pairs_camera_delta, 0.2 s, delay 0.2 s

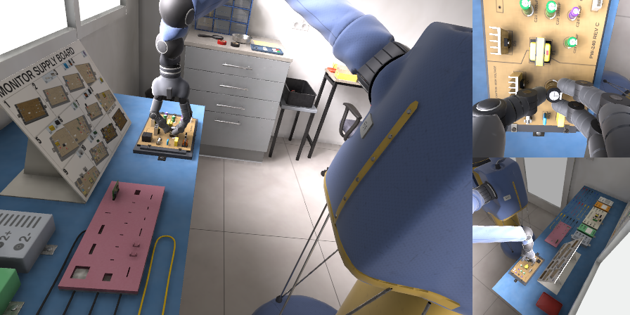R -210 -98 973, -10 82 56, 99 5 11, 8, tips 0 -16 176, 15 17 177, -15 12 177. Camera 531, 17 -83 -53

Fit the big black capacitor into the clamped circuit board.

position x=-1 y=+7 z=+5 grip=-8 thumb thumb_x=+0 thumb_y=+16 thumb_z=-7 index index_x=+0 index_y=-16 index_z=-7 middle middle_x=+0 middle_y=-10 middle_z=-4
